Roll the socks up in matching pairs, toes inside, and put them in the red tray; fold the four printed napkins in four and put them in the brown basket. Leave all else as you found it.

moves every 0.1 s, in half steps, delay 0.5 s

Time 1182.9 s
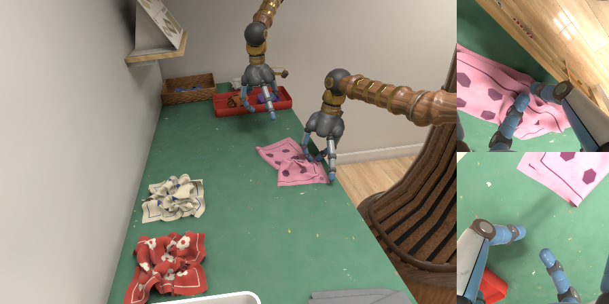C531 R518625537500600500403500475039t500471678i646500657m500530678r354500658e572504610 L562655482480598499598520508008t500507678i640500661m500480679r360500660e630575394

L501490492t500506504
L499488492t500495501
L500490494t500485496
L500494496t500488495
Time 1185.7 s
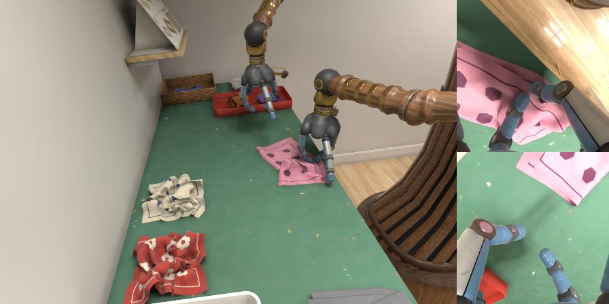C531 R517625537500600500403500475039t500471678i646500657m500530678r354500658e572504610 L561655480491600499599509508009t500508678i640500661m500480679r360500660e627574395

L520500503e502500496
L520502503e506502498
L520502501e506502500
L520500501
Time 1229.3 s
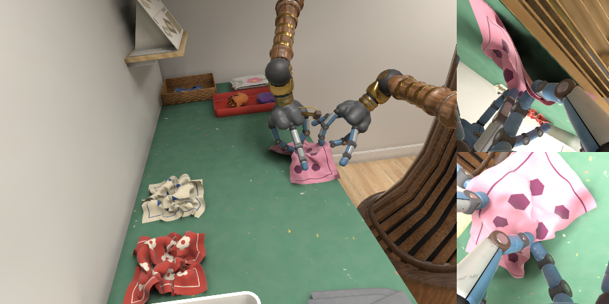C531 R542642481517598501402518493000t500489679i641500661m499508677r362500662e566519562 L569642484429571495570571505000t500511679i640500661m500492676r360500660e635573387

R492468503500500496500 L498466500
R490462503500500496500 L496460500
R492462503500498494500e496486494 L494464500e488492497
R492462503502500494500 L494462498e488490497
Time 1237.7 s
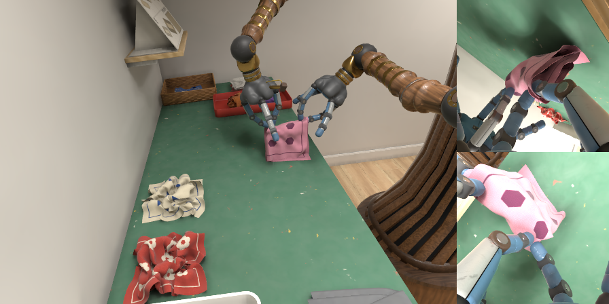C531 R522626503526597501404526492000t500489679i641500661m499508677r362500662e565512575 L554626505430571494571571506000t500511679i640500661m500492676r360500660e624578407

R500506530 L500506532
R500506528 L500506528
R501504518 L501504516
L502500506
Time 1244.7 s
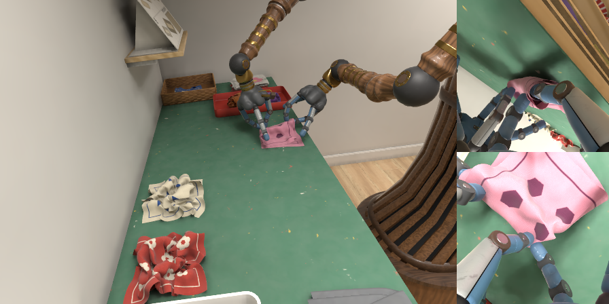C531 R519650545526597501404526493000t500489679i641500661m499508677r362500662e572524596 L551649547429571494570571505008t500506677i640500661m500478677r360500660e619582450

L512498499
L522498501
L528498500
L528496500
L528498500
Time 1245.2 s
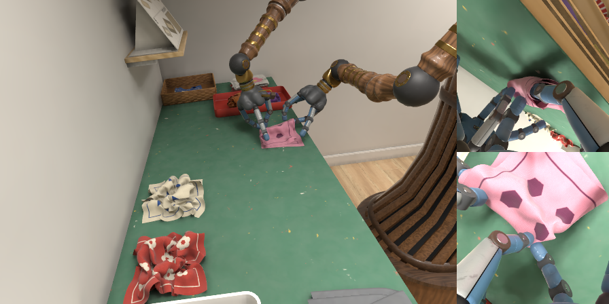C531 R519650545526597501404526493000t500489679i641500661m499508677r362500662e572524596 L551649547429571494570571505015t500506677i640500661m500471679r360500660e619582450

L526498500e502502502
L526498500e500500502
L526494498
L530480492
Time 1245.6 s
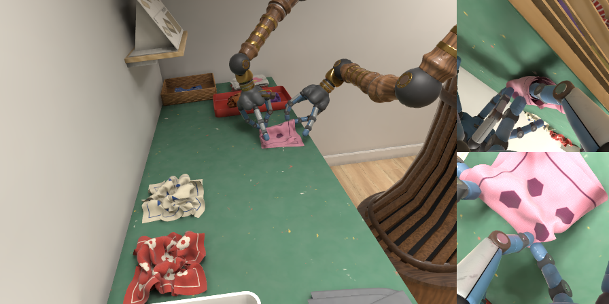C531 R519650545526597501404526493000t500489679i641500661m499508677r362500662e572524596 L555649548429571495570571505016t500506677i640500661m500471679r360500660e622584450

L531464482
L533456478
L531458480e503502480
L519474487
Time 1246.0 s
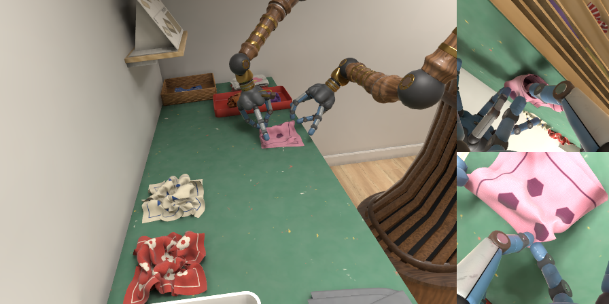C531 R519650545526597501404526493000t500489679i641500661m499508677r362500662e572524596 L561649548429571495570571505016t500505677i640500661m500471679r360500660e623585449

R502498500
hold
hold
hold
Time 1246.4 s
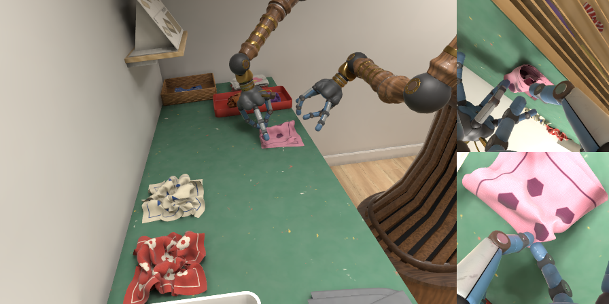C531 R519650545526597501404526493000t500489679i641500661m499508677r362500662e572524596 L567641545430571495571571506016t500505677i640500661m500471679r360500660e625586444

Rt500496500m501506501
hold
hold
Rm500506500
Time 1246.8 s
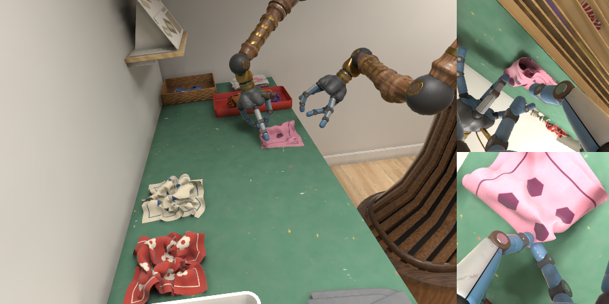C531 R519650545526597501404526493000t500489679i641500661m499508677r362500662e572524596 L568639544429571495570571505016t500505677i640500661m500471679r360500660e625586444

Rm500506500
Rm500506500
Rm500506500
Rm500507501
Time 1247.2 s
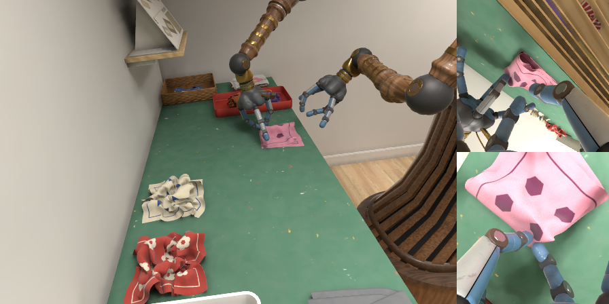C531 R519650545526597501404526493008t500485679i641500661m500513678r362500662e572524596 L568639544429571494570571505016t500505677i640500661m500471679r360500660e625586444

Rm500508502
hold
hold
hold
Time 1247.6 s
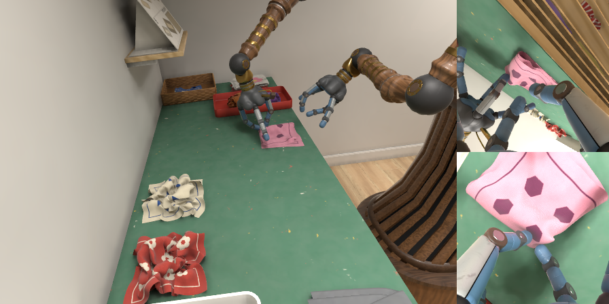C531 R519650545526597501404526493015t500485679i641500661m500519677r362500662e572524596 L568639544429571494570571505016t500505677i640500661m500471679r360500660e625586444

R502492498m500501500 L503490486500500496500
R500486498 L504482474502500494500
R500484498 L504480468502500494500
R500484498 L504480468499500492500
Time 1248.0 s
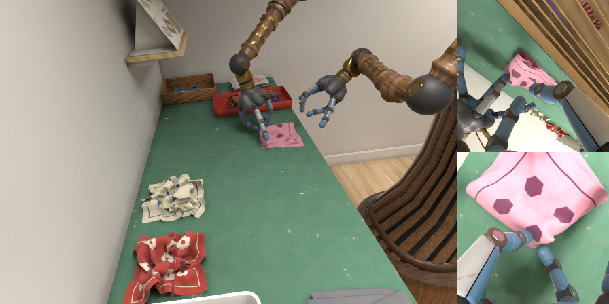C531 R519650545526597501404526493022t500485679i641500661m500527679r362500662e572524596 L568639544429571494570571505016t500505677i640500661m500471679r360500660e625586444

R500484500 L504480468499498492500e496496474
R500486500 L504480468501498492500e496494474
R500486500 L504480470501500492500
R500484498 L504480470499500492500
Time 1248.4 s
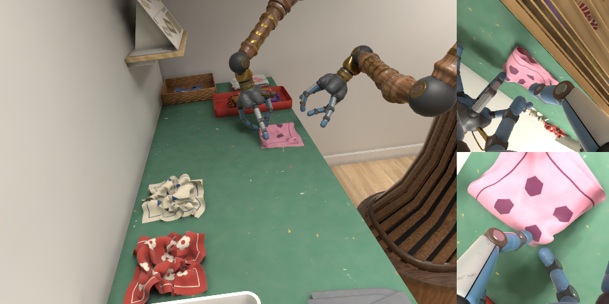C531 R519648545526597501404526493023t500485679i641500661m500527679r362500662e572523597 L569637539432573495573568506016t500505677i640500661m500471679r360500660e626587439

R500484498 L504480468500498494500
R498484498 L504480468500498494500
R498484498 L504480468499500492500
R500484498 L504480466499500490500
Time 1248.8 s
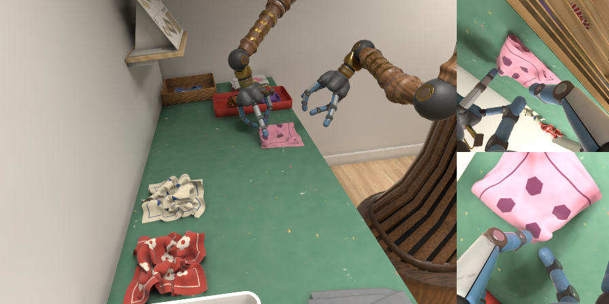C531 R518645545526597501404526493023t500485679i641500661m500527679r362500662e572521598 L570633533437577496577563506016t500505677i640500661m500471679r360500660e626586432

R506482496500490502500e496486498 L499478448501498490500e497490458
R509478491498480506500e494478504 L491476430501498488500
R511476489498478506500 L489476421501500486500
R513476491498478504500 L489476419501500484500
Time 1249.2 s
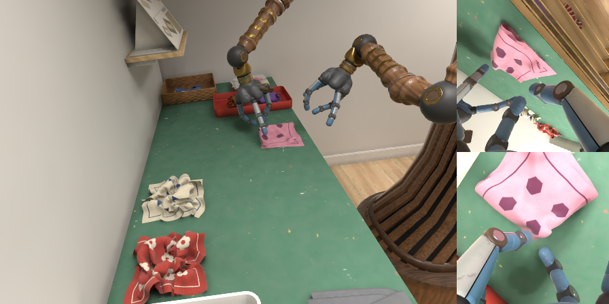C531 R517642545526597501404526493023t500485679i641500661m500527679r362500662e571520598 L570628526441581496580559506016t500505677i640500661m500471679r360500660e627585427

R513476491496478504500 L489476421501498484500
R511476491496478506500 L489476421499498486500e506480445
R511478491498478506500 L489476421499500486500e504476444
R513478491498478504500 L489476421501500484500e509480447
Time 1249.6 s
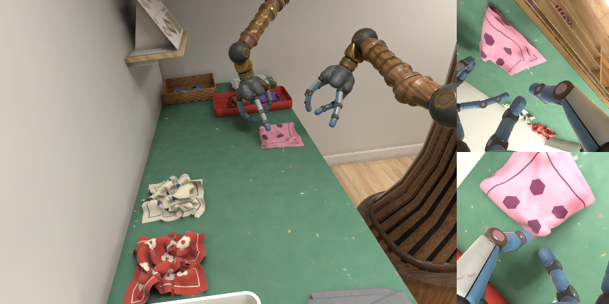C531 R518638544522597503404522481023t500485679i641500661m500527679r362500662e571515601 L569624512448586497585552507016t500505677i640500661m500471679r360500660e628583415

R513478491498478504500 L489476421501498484500e511482453
R511476491498478504500 L491474420499498486500e511480455
R513478491498478504500 L489474421499500486500e509480457
R512478493496478506500 L489476423501500484500e509480459
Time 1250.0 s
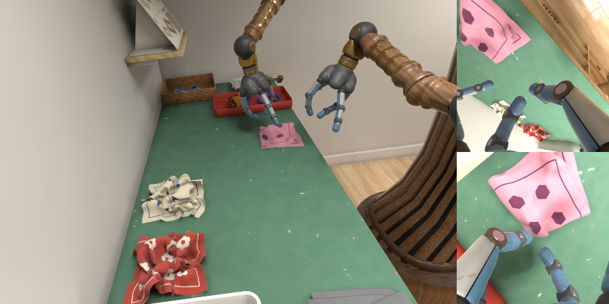C531 R520633542517598505408518464023t500485679i641500661m500527679r362500662e571510604 L566619495458591497590542507016t500505677i640500661m500471679r360500660e630579402

R512478493496478506500 L489476423501498484500e508478461
R511476491498478504500 L491476422501498486500e505474460
R511476491498478504500 L491478422501500486500e490452443
R512478493498480504500 L489478427499500486500e478432433
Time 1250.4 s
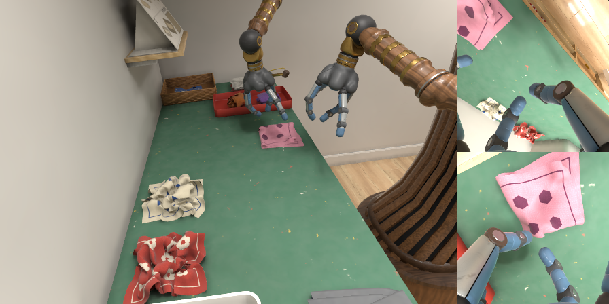C531 R523629540513599506415514449023t500485679i641500661m500527679r362500662e571506606 L564614478468595498594532507016t500505677i640500661m500471679r360500660e634575391

R508488495498488502500 L493484454499500490500e481450457
R504496500 L499494486e491480487
hold
R502498502500500500500
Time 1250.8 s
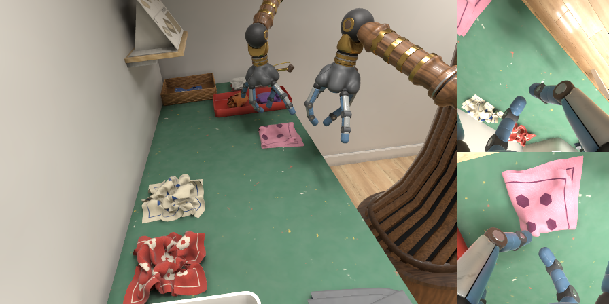C531 R525624539508600506425510435023t500485679i641500661m500527679r362500662e571501609 L562609461479598499597521508016t500505677i640500661m500471679r360500660e635568380

hold
hold
R508512505498486502500t500489500i505500497m500499500r492500496
R517524511496472502500t500483500m500505500
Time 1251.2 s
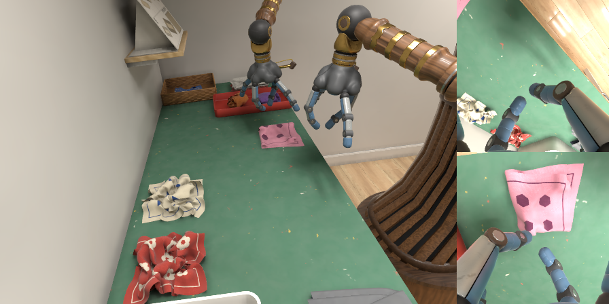C531 R525622538506600506428508431023t500485679i641500661m500527679r362500662e572500609 L561607455483599499598517508016t500505677i640500661m500471679r360500660e633562374

R519530515496468502500t500480500m500510500e505514508
R517530513496468502500t500483500m500513500
R519530513498468500500m500510500
R519528513498468500500
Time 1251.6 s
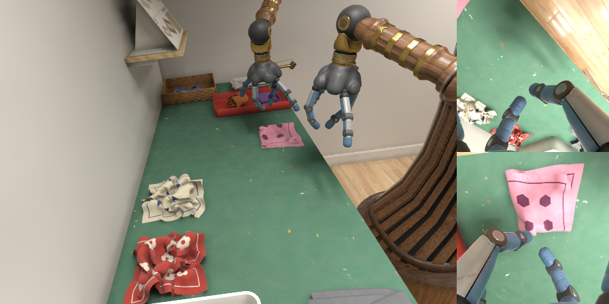C531 R526623538506600505432508427025t500483679i642500660m500527679r358500660e572500610 L561607455483599499598517508016t500505677i640500661m500471679r360500660e633562374

R519528513496468502500
R517528513496468502500e507512510
R517530513496468502500
R517530513496468502500
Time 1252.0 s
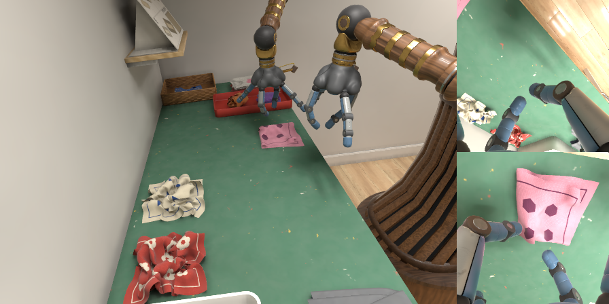C531 R529630541504600504452505413059t500460679i646500658m500539679r354500657e573503613 L561607455483599499598517508016t500505677i640500661m500471679r360500660e633562374

R519528511496468502500
R519528513496468502500
R517530513496468502500e504516502
R515528511498472502500
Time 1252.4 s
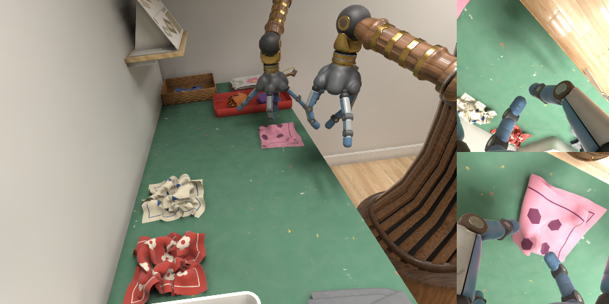C531 R533637544502600502475502403063t500459679i646500658m500541679r354500657e575506615 L561607455483599499598517508016t500505677i640500661m500471679r360500660e633562374

R510524507498482500500e506524502
R506520502e510534505
R502518500e510536503
R502516502e508532499
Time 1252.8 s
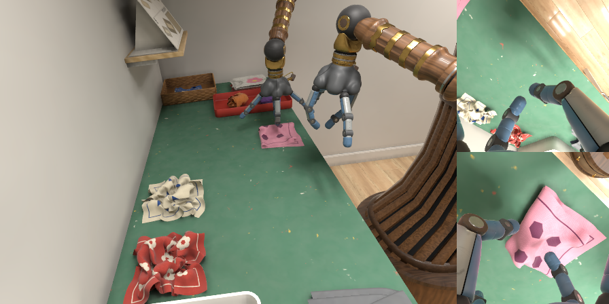C531 R536644546500600499500499400063t500459679i646500658m500541679r354500657e577509618 L561607455483599499598517508016t500505677i640500661m500471679r360500660e633562374

R502518500e506528496 L502498500
R502518500
R504518500
R502516500
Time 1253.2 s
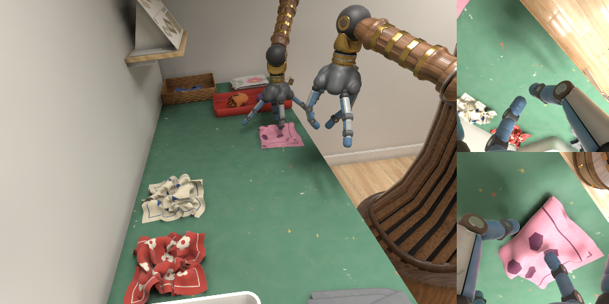C531 R537649547500600498508498400063t500459679i646500658m500541679r354500657e579514619 L561607455483599499598517508016t500505677i640500661m500471679r360500660e633562374

R500510500
hold
hold
Rm499501500
